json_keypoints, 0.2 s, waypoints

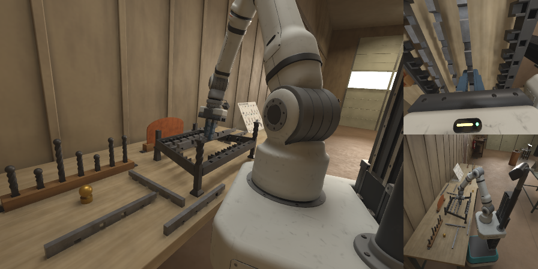R 351 -285 118, 4 20 -98, -97 26 1, 12. Base. Camera 98 434 329, 35 -90 -26, -92 -38 7
{"arm": {"points": [346.0, -308.4, 235.7, 366.5, -289.0, 118.0, 335.9, -280.9, 118.3]}, "base": [0.0, 0.0, 0.000]}

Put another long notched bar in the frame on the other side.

{"arm": {"points": [346.1, -308.2, 221.7, 360.9, -287.5, 104.0, 341.6, -282.4, 104.2]}, "base": [-0.7, 0.0, 0.001]}
